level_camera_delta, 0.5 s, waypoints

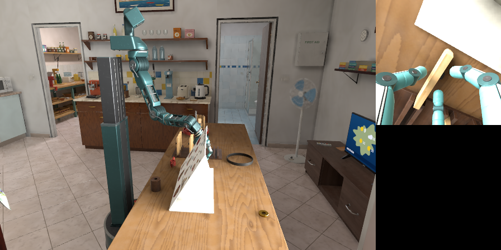R 79 597 1323, 1 100 2, -99 0 12, 44, tips 0 -30 152, 26 15 153, -26 15 152. Base. Camera 635, 0 28 96, 100 0 0

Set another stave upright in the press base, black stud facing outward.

R499511496500500500500t500500500i500500500m500500500 B500500500
